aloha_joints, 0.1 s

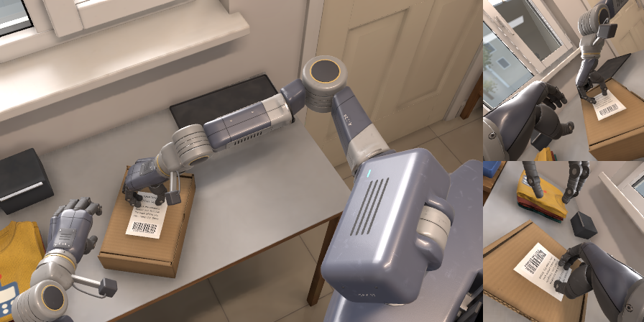R joints 28 92 -96 86 72 -51 35, 570 -28 85, 1 1 -100, 85 52 2, 30, tips 15 24 124, 24 69 125, 6 68 125, -10 40 66, -22 39 60. L joints 48 61 -59 87 96 -57 -40, 576 111 174, 28 -46 -85, -44 72 -53, 40, tips 15 -19 124, 21 -74 125, 4 -74 125, -13 -75 122, -28 -76 109. Torso joints 469. Base. Camera 42 340 1142, 33 -46 -83, -81 -58 0
[0.837, 1.059, -1.031, 1.510, 1.681, -1.003, -0.690, 0.42, 0.015, -0.019, 0.124, 0.021, -0.074, 0.125, 0.004, -0.074, 0.125, -0.013, -0.075, 0.122, -0.028, -0.076, 0.109, 0.485, 1.605, -1.676, 1.502, 1.256, -0.888, 0.607, 0.31, 0.015, 0.024, 0.124, 0.024, 0.069, 0.125, 0.006, 0.068, 0.125, -0.010, 0.040, 0.066, -0.022, 0.039, 0.060, 0.469, 0.000, 0.000, 0.000]

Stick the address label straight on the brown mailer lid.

[0.822, 1.113, -1.016, 1.471, 1.691, -1.040, -0.679, 0.42, 0.015, -0.019, 0.124, 0.021, -0.074, 0.125, 0.004, -0.074, 0.125, -0.013, -0.075, 0.122, -0.028, -0.076, 0.109, 0.482, 1.599, -1.685, 1.491, 1.259, -0.893, 0.600, 0.34, 0.015, 0.024, 0.124, 0.023, 0.071, 0.126, 0.006, 0.071, 0.126, -0.010, 0.040, 0.066, -0.021, 0.039, 0.060, 0.469, 0.000, 0.000, 0.000]
